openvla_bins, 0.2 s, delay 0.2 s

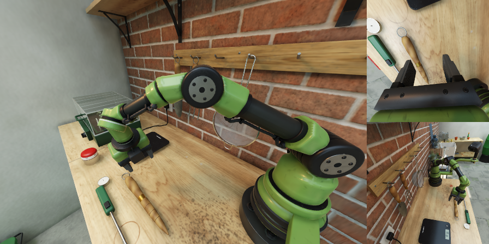R -144 121 400, 5 69 72, 78 -47 40, 62. Camera 1305, 0 -88 -47

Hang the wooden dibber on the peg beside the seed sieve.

125 135 131 123 123 128 168
